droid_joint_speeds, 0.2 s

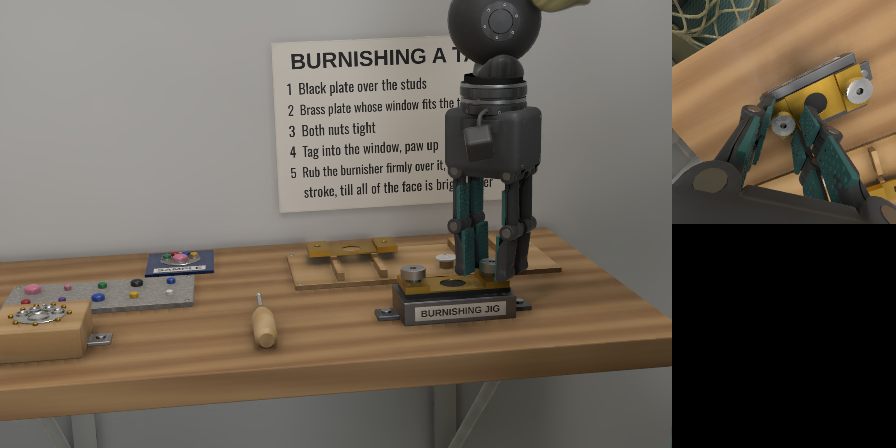R joints 161 25 33 128 -38 -55 125, 522 -108 56, 0 1 -100, 96 29 0, 31. Torso joints 397. Camera -155 589 334, 78 -58 -24, -60 -80 -3

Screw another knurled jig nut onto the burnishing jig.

[-0.27, 0.33, 0.37, -0.01, -0.39, -0.31, -1.34, 0.72, 0.001]
